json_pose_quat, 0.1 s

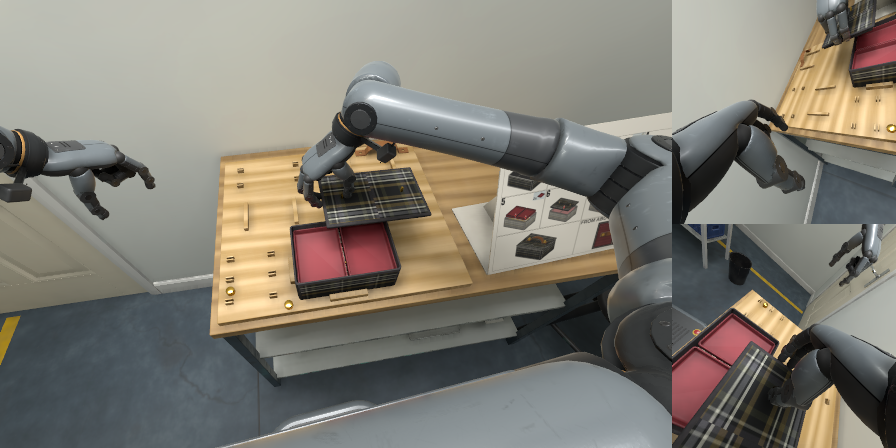R 519 -96 168, 0 -17 -98, 7 98 -17, 42, tips 16 16 124, 26 74 124, 6 74 124, -14 43 56. L 564 273 214, 1 -1 -100, -68 74 -1, 49, tips 17 -2 124, 28 -90 124, 6 -44 75, -13 -40 67. Base. Head -13 55. Camera 121 -16 650, 56 -13 -82, -22 -98 0
{"right": {"position": [0.519, -0.096, 0.168], "rotation": [0.001, 0.037, 0.996, -0.087], "gripper": 0.042, "thumb": [0.016, 0.016, 0.124], "index": [0.026, 0.074, 0.124], "middle": [0.006, 0.074, 0.124], "ring": [-0.014, 0.043, 0.056]}, "left": {"position": [0.564, 0.273, 0.214], "rotation": [0.003, -0.363, 0.932, -0.004], "gripper": 0.049, "thumb": [0.017, -0.002, 0.124], "index": [0.028, -0.090, 0.124], "middle": [0.006, -0.044, 0.075], "ring": [-0.013, -0.040, 0.067]}, "base": [0.000, 0.000, 0.000], "head": [-0.222, 0.960]}

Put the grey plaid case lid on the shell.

{"right": {"position": [0.484, -0.060, 0.165], "rotation": [0.000, 0.037, 0.996, -0.086], "gripper": 0.027, "thumb": [0.018, 0.027, 0.122], "index": [0.026, 0.069, 0.124], "middle": [0.006, 0.069, 0.123], "ring": [-0.013, 0.043, 0.056]}, "head": [-0.221, 0.960]}
